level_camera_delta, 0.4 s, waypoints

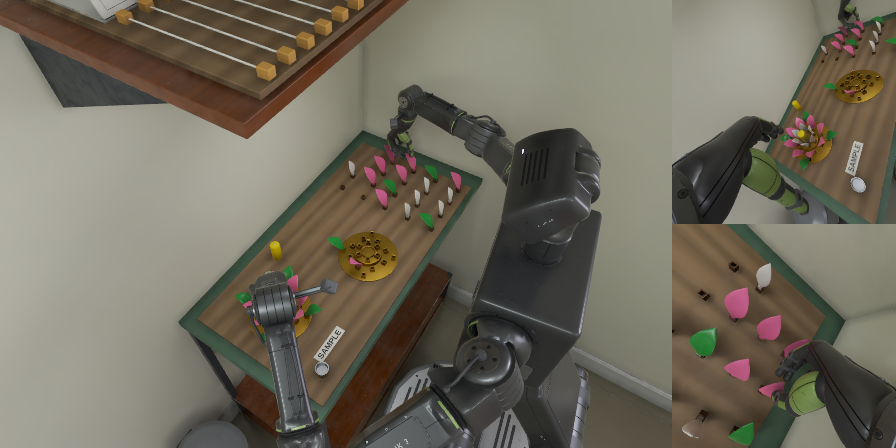R 195 1112 1199, 42 86 -28, -71 51 49, 19, tips 15 30 125, 24 64 125, 7 64 125, -10 40 66, -22 39 59. L -150 882 487, 0 100 0, 31 0 -95, 96, tips 15 12 123, 21 -106 124, 4 -106 125, -13 -107 122, -28 -104 102. Base. Camera 1192, -3 78 63, 100 4 0

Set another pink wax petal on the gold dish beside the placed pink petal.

R514517490500500500488t500507500i500494500m500496500r500500500l500500500 L500500500t500500500 B500500500
